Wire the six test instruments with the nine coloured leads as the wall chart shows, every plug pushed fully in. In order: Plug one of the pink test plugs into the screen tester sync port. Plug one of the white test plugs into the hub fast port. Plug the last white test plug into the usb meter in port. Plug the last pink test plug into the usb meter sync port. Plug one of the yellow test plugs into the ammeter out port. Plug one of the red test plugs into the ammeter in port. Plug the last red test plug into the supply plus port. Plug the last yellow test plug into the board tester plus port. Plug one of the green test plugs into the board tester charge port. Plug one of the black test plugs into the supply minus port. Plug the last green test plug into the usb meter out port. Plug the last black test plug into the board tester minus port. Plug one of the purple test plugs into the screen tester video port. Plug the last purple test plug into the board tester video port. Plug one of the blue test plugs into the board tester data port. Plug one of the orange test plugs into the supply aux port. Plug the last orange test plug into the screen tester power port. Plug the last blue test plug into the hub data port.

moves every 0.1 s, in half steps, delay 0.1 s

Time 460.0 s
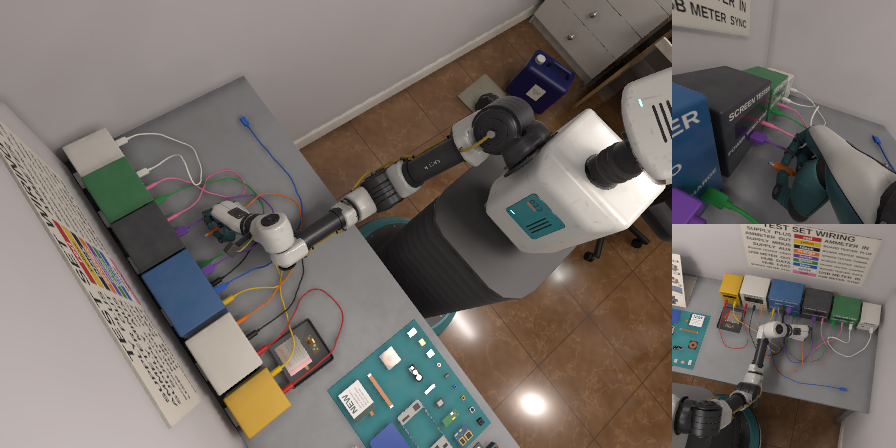C569 R474773324459590485440485579000t518535606i519556608m506545563r490543556l478542551e581743348

R463508475507504507500
R472502482
R482498487t501506498i501494497
R489496490t501504498i501496497
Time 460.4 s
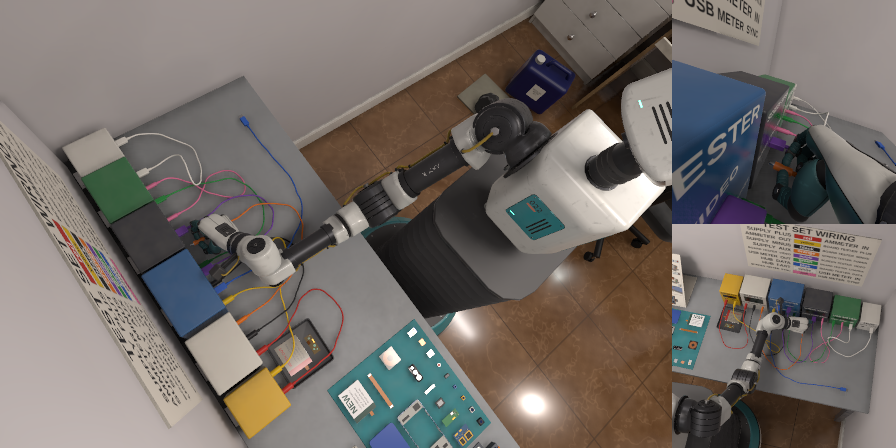C569 R466775319453588494445476580000t518536606i519556608m506545563r490543556l478542551e575737337

R493496493
R495494493502498500500
R495492493502496502500
R497492495500496502500i501495497
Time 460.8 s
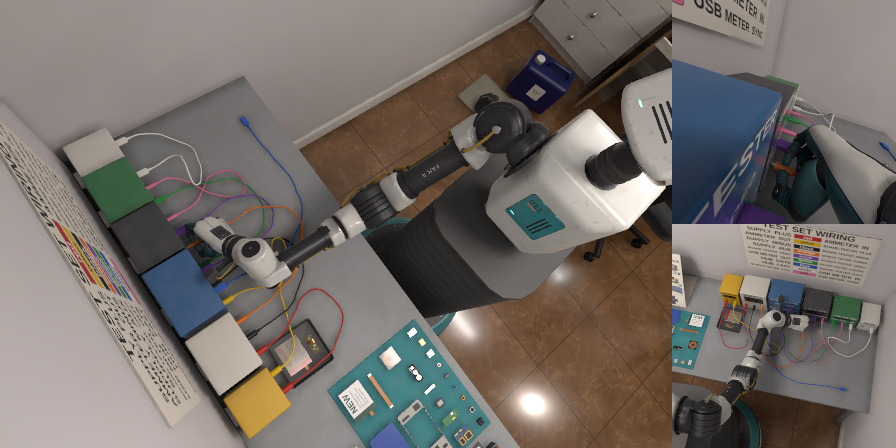C569 R464775317453588494444476579000t518536606i519556607m506545563r490543556l478542551e573735335

Rt502506498i501494497
Rt502507497i501492496
Rt502509496
Rt502510496i502491495
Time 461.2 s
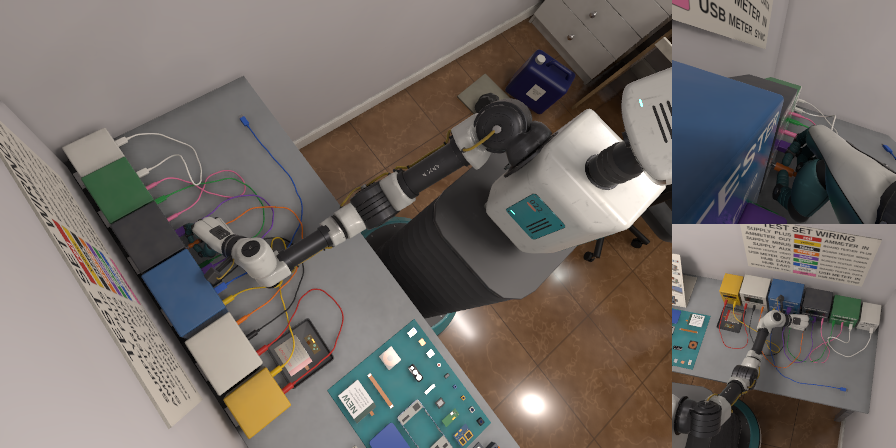C569 R463775317453588493443475578000t518535606i519556607m506545563r490543556l478542551e573734336

Rt502511495i502490494
R501494494t503516491i503485490
R500494488500498500500t503517490i503484489
R495490489t503518490i504483489
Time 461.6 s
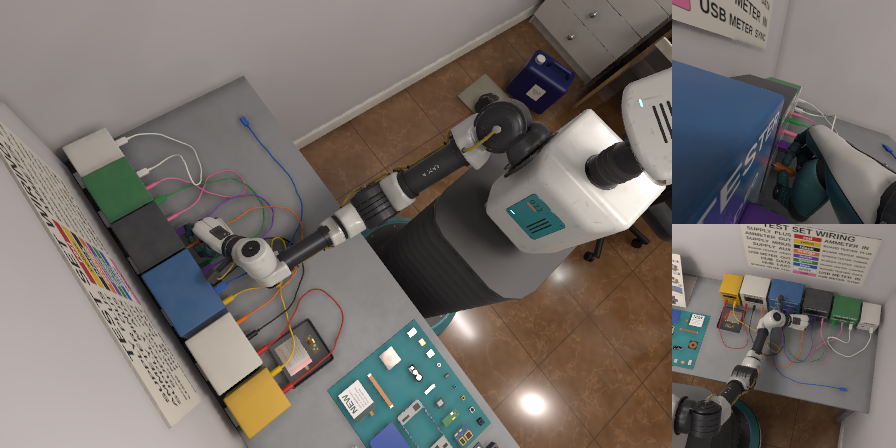C569 R463775316453588493443475578000t518536606i519556608m506545563r490543556l478542551e573734335

R493488493
R495486491i504482488
R498488486
R496490485
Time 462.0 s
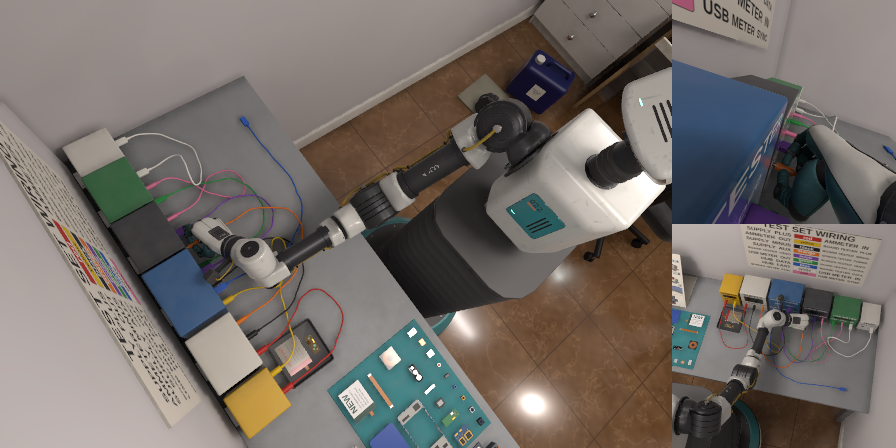C569 R463775316453588493442475578000t517537606i518556608m506545563r490543556l478542551e572734335

R491494491
R491494491
R492492487
hold
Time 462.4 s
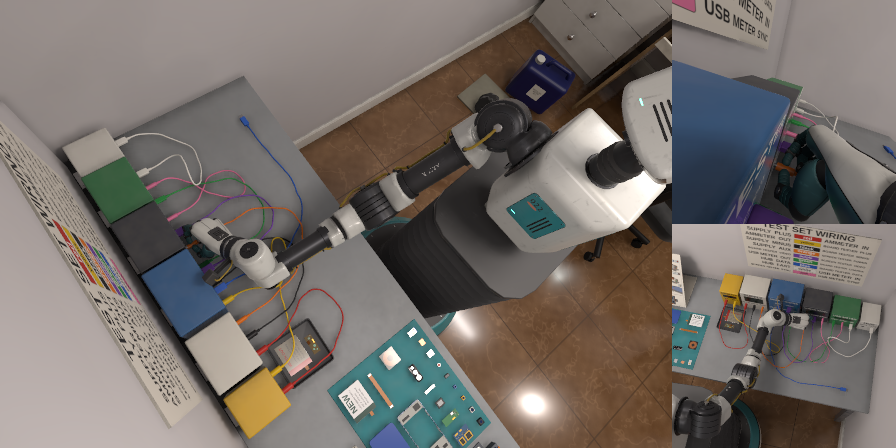C569 R462775316453588493443475578000t517537606i518557609m506545563r490543556l478542551e571733334

hold
hold
hold
R499492490
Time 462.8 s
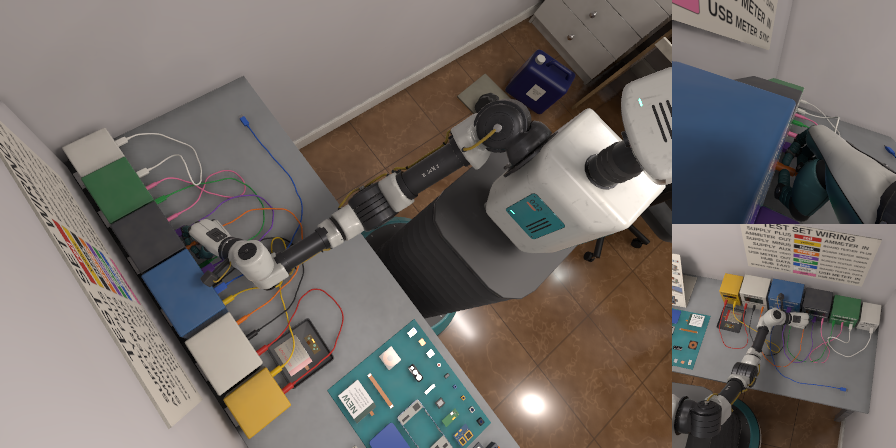C569 R462775315453588493443475578000t516537606i518557609m506545563r490543556l478542551e571732334

R498492488
hold
R496492487
Rt506516490i505482486
hold
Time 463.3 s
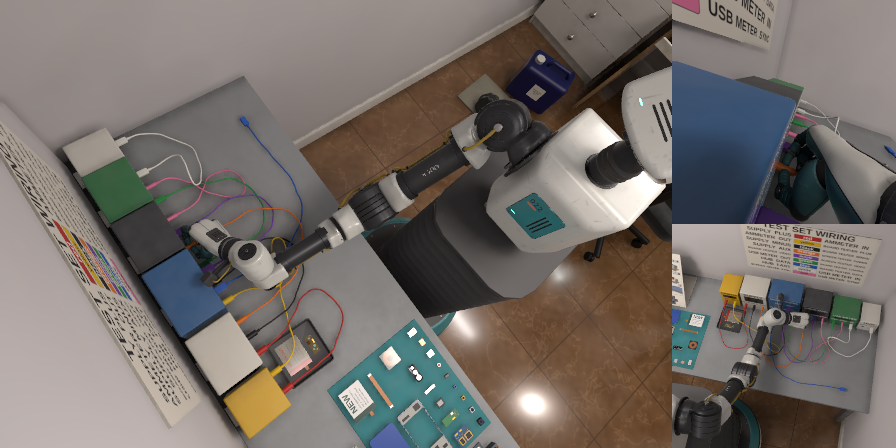C569 R462775315453588493443475578000t516537606i518557609m506545563r490543556l478542551e571732333

hold
R499494492t503508496i502490494
R503496496t499500500i500499500
Rt500498500i500502500
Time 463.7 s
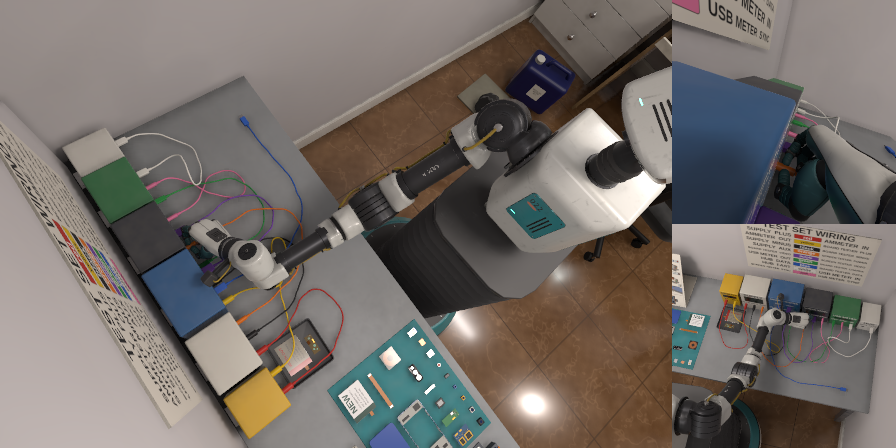C569 R462775315453588493443475578000t517537606i518557609m506545563r490543556l478542551e571732333

R505498497t500495502i500504500
Rt500495501i499504500
Rt500497500
hold
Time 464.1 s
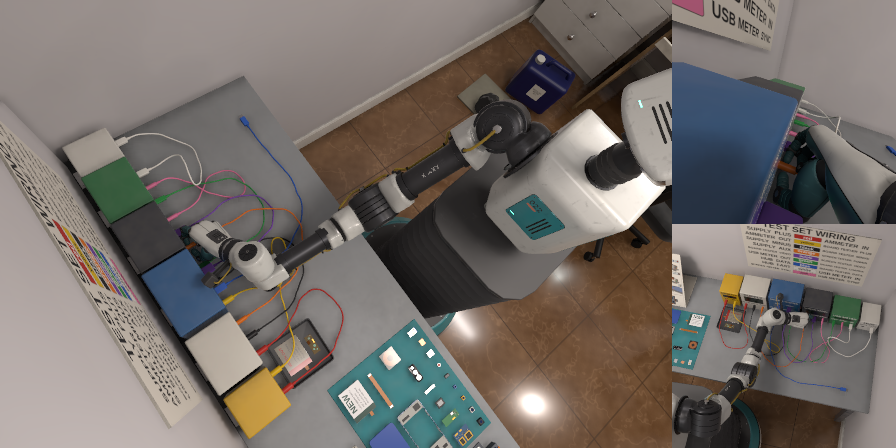C569 R462775314453588493442475578005t516533607i518562609m506545563r490543556l478542551e571733334

Rt500500499
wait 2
R512468512494500497500
R525440526489502492500
R532424543482504485500i500500499m500499504r500498502l500499501
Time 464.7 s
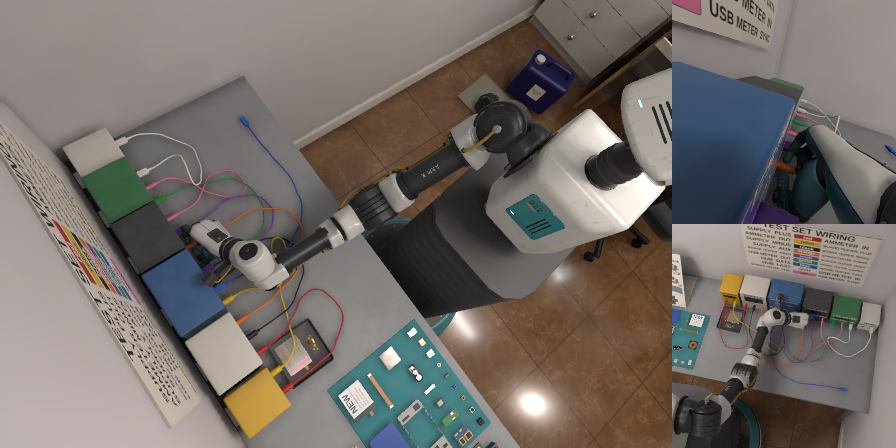C569 R463774315454588492442477578005t516533606i518562609m506545563r490543556l478542551e572734335

R537430550475508480500t501499501m500498507r500498506l500498505
R537446552476510482500m500498507r500499505l500499504
R532466547484512488500m500500506r500499503l501498504
R520482529491508493500m500501505r500500502l501499504
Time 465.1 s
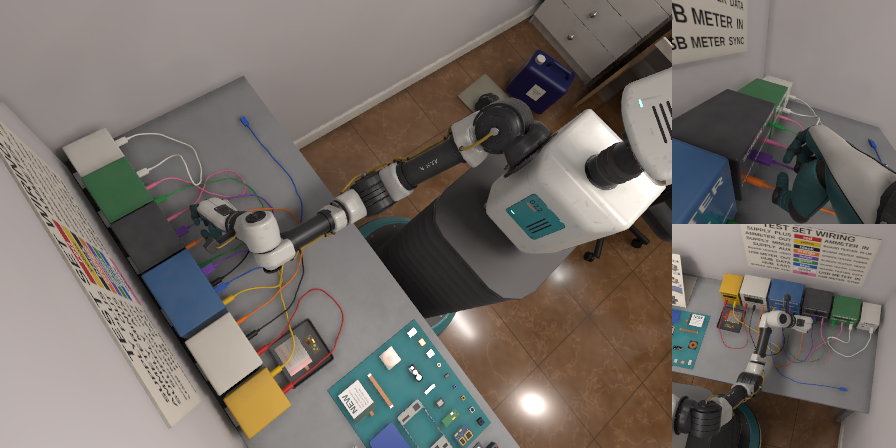C569 R469761324462590480445495583005t517532606i518562608m506543569r490541560l478540554e573738346

R510490512m500500502r500500502l501500504
Rm500500502r500500502
Rr500500502
Rm500501501r500500502l500500501
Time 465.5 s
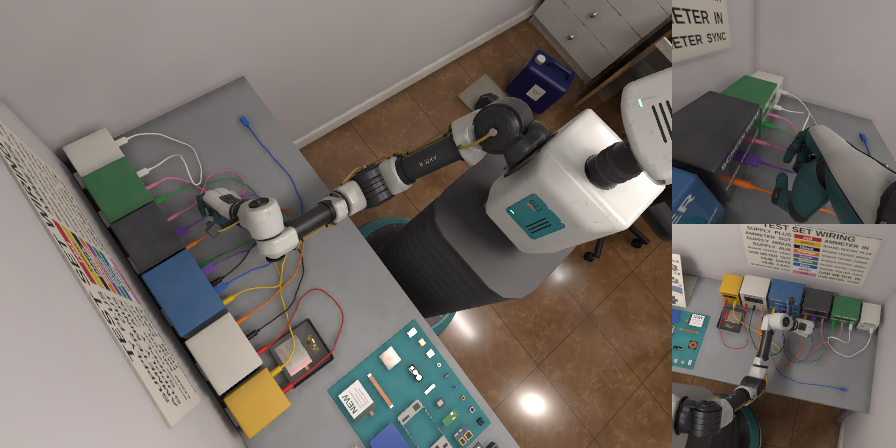C569 R472759328464591478447500585006t517532607i518563608m506543573r490540563l479539559e573739350

Rr500500502
R502496500
R508498517500508500500t500494501i500505500
R517502549500520500500
R527506579500530500500t500495500
R531506595500536500500t500498499
